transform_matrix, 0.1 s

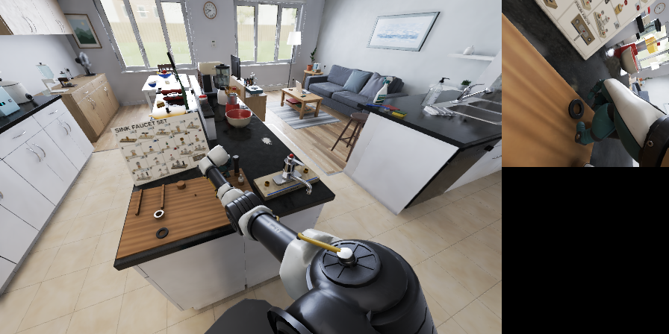R 659 -427 30, -11 -29 -95, 94 -34 0, 35, tips 15 13 111, 15 81 112, 7 44 74, -10 40 66, -21 39 59. Base. Head -42 38. Camera 59 -62 624, 58 -52 -63, -67 -74 0
matrix: 0.322 0.940 -0.109 0.659 0.895 -0.340 -0.289 -0.427 -0.309 -0.005 -0.951 0.030; gripper: 0.035; thumb: 0.015 0.013 0.111; index: 0.015 0.081 0.112; middle: 0.007 0.044 0.074; ring: -0.010 0.040 0.066; little: -0.021 0.039 0.059
base: 0.000 0.000 0.000
head: -0.733 0.671

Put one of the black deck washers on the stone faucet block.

matrix: 0.324 0.940 -0.109 0.659 0.894 -0.342 -0.289 -0.427 -0.309 -0.004 -0.951 0.016; thumb: 0.015 0.012 0.111; index: 0.016 0.081 0.112; middle: 0.007 0.043 0.074
